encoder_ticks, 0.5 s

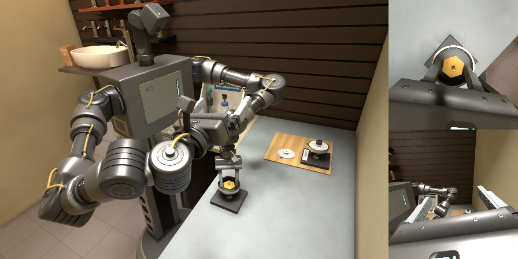R joints 72 39 -37 86 -47 55 -116, 553 -147 586, -20 97 17, 97 16 19, 110. L joints 83 17 -111 121 -60 -32 -40, 414 60 94, 21 -24 -95, -74 -67 0, 55. Torso joints 856. Base. Camera 853 -527 803, -63 59 -50, 72 69 -9
2869,2493,1622,3027,1518,2679,733,110,2991,2236,782,3424,1361,1678,1588,55,856,0,0,2048

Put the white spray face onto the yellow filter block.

2869,2493,1622,3027,1518,2679,733,110,3027,2238,797,3457,1336,1704,1630,52,856,0,0,2048
